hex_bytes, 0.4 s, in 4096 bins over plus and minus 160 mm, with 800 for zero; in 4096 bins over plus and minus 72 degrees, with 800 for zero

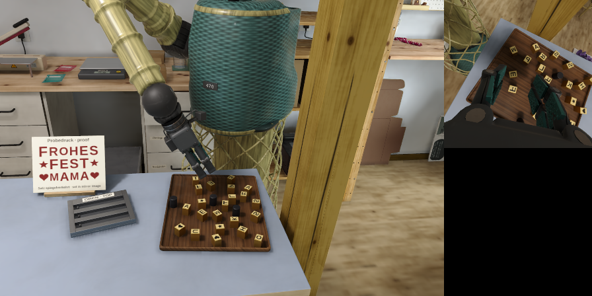R -33 513 865, 47 87 15, 29 1 -96, 56. Base. Camera 1460, 2 47 88, 100 -4 0

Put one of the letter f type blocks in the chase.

7DD7F98407FA805818803800800800
